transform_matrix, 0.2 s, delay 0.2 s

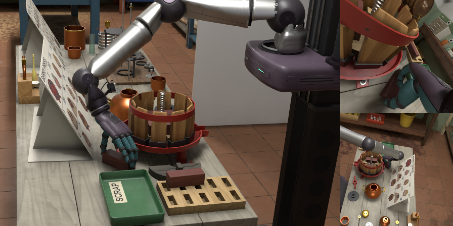R 579 86 31, 6 4 -100, -76 65 -2, 55, tips 18 1 124, 20 32 78, 3 109 125, -13 114 119, -30 108 100. Base. Camera 832 1543 799, -25 -89 -39, -97 24 6
matrix: -0.648 -0.760 0.058 0.579 -0.759 0.650 0.037 0.086 -0.066 -0.020 -0.998 0.031; gripper: 0.055; thumb: 0.018 0.001 0.124; index: 0.020 0.032 0.078; middle: 0.003 0.109 0.125; ring: -0.013 0.114 0.119; little: -0.030 0.108 0.100
base: 0.000 0.000 0.000

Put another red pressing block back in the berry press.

matrix: -0.747 -0.662 0.061 0.576 -0.662 0.749 0.033 0.085 -0.067 -0.016 -0.998 0.106; gripper: 0.040; thumb: 0.017 0.027 0.123; index: 0.020 0.032 0.079; middle: 0.004 0.084 0.127
